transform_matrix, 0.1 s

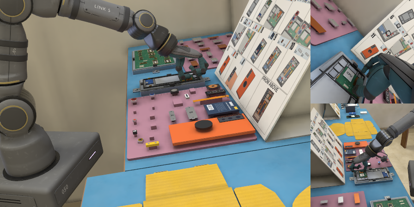R 467 269 19, 11 4 -99, 94 33 11, 8, tips 14 25 88, 15 55 91, 6 37 62. Base. Camera 667 -633 352, -32 86 -39, 95 28 -14
matrix: -0.332 0.937 0.106 0.467 0.943 0.330 0.039 0.269 0.002 0.113 -0.994 0.019; gripper: 0.008; thumb: 0.014 0.025 0.088; index: 0.015 0.055 0.091; middle: 0.006 0.037 0.062
base: 0.000 0.000 0.000

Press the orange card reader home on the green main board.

matrix: -0.331 0.938 0.103 0.466 0.944 0.329 0.038 0.268 0.002 0.110 -0.994 0.012; gripper: 0.010; thumb: 0.014 0.022 0.091
